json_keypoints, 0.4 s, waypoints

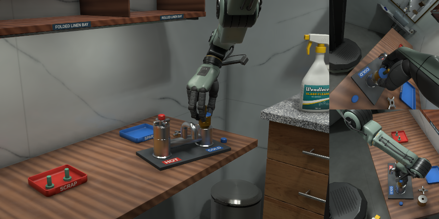R 393 -446 118, 0 0 -100, 17 99 0, 31, tips 19 30 148, 31 81 150, 8 80 149, -13 51 67. Camera -122 720 517, 48 -83 -29, -87 -49 -1
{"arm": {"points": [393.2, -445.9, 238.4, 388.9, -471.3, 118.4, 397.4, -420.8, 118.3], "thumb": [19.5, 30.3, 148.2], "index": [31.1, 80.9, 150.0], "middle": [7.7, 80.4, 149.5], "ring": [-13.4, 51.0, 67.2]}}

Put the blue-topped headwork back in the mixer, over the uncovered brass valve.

{"arm": {"points": [393.0, -445.3, 233.1, 386.7, -462.7, 113.2, 399.0, -428.3, 113.1], "thumb": [21.9, 54.0, 141.3], "index": [28.9, 68.5, 145.9], "middle": [7.6, 68.6, 145.2], "ring": [-13.4, 51.0, 67.1]}}
